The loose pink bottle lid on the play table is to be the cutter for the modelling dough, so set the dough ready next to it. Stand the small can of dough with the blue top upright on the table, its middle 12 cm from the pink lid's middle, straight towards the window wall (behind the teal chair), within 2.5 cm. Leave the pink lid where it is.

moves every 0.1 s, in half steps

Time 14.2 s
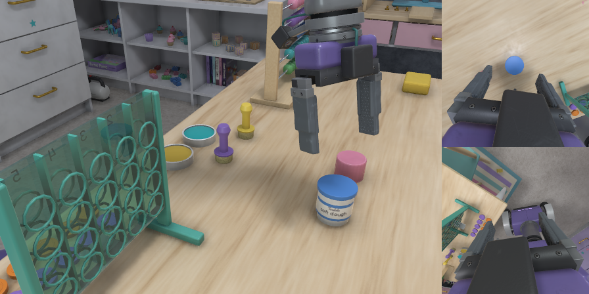C530 R397534290500600500405500469094e336452327 L539565366512597477412500453094e462482384

hold
hold
hold
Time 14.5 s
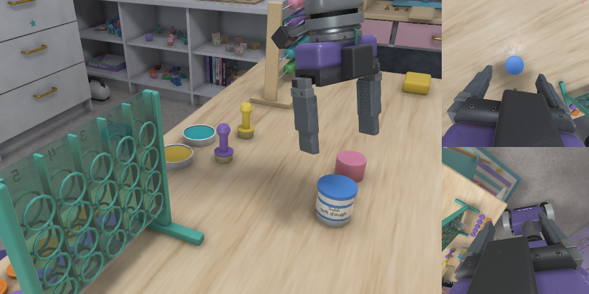C530 R397534290500600500405500469094e336452327 L539565366512597477412500453094e462482384

done
